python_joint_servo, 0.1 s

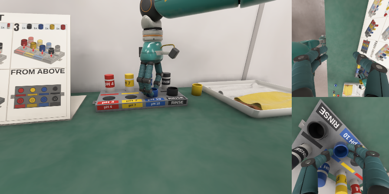R joints 102 41 -74 63 -92 87 89, 620 -132 866, 0 -1 -100, -71 71 -1, 30, tips 0 -24 145, 12 23 146, -12 22 146. L joints 129 87 -66 114 -55 110 63, 369 249 1152, 0 1 -100, 100 -1 0, 64, tips 0 41 145, 12 -40 147, -12 -40 147. Torso joints 426. Base. Head -12 20. Camera 193 -19 1000, 92 -20 -34, -21 -98 0
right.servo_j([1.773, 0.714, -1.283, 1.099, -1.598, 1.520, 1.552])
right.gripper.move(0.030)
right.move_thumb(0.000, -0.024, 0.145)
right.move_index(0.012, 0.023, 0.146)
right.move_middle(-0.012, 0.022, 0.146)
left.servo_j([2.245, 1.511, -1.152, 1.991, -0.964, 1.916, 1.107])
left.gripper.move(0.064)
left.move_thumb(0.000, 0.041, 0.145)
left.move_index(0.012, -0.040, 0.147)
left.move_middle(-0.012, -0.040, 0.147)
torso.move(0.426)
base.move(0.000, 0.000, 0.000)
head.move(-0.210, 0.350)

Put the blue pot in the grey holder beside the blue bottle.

right.servo_j([1.775, 0.713, -1.283, 1.097, -1.597, 1.522, 1.552])
right.move_thumb(0.000, -0.025, 0.145)
right.move_index(0.012, 0.024, 0.147)
right.move_middle(-0.012, 0.023, 0.147)
left.servo_j([2.246, 1.511, -1.152, 1.990, -0.964, 1.917, 1.107])
left.gripper.move(0.065)
left.move_index(0.012, -0.041, 0.147)
left.move_middle(-0.012, -0.041, 0.147)
